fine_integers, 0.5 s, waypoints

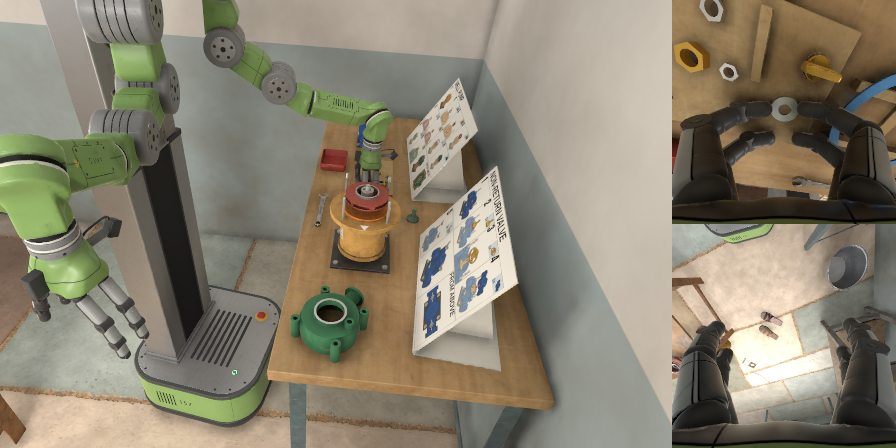R 204 -590 304, 0 0 -100, 99 -17 0, 126, tips 18 -74 147, 18 74 147, -18 74 147, -18 -74 147. L 464 324 5, -6 -3 -100, 39 -92 0, 23, tips 19 20 129, 18 -19 129, -18 -17 129, -18 17 129. Base. Camera 619 -922 836, -15 77 -62, 97 23 5
20352,-58970,30412,-24018,-20202,-1,12610,1842,-7386,14666,1842,7369,14671,-1842,7369,14671,-1842,-7369,14672,46387,32381,528,30621,6225,-981,2326,1886,1980,12935,1842,-1945,12892,-1842,-1696,12850,-1842,1673,12853,0,0,0

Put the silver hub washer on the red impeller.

20339,-58974,30410,-24021,-20204,-20,12610,1842,-7381,14669,1842,7362,14675,-1842,7362,14675,-1842,-7362,14674,46386,32356,825,30620,6223,-1007,754,1887,1567,12859,1842,-1445,12809,-1842,-1430,12848,-1842,1438,12847,1,2,-1
